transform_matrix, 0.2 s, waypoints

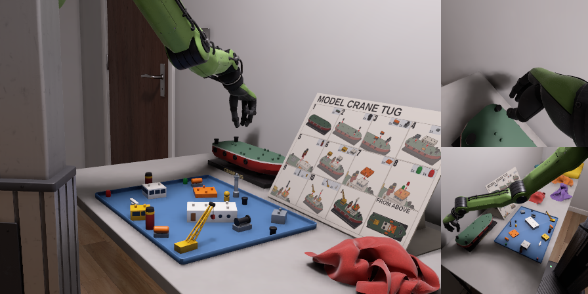R 633 -441 135, 0 -2 -100, 78 -62 1, 22, tips 15 28 124, 23 66 125, 6 65 125, -10 41 66. Base. Camera -916 -421 397, 98 3 -22, 3 -100 2
matrix: 0.620 0.785 -0.005 0.633 0.784 -0.620 -0.021 -0.441 -0.020 0.009 -1.000 0.135; gripper: 0.022; thumb: 0.015 0.028 0.124; index: 0.023 0.066 0.125; middle: 0.006 0.065 0.125; ring: -0.010 0.041 0.066
base: 0.000 0.000 0.000

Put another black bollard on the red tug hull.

matrix: 0.630 0.776 0.018 0.605 0.776 -0.629 -0.050 -0.438 -0.027 0.045 -0.999 0.140; thumb: 0.014 0.028 0.125
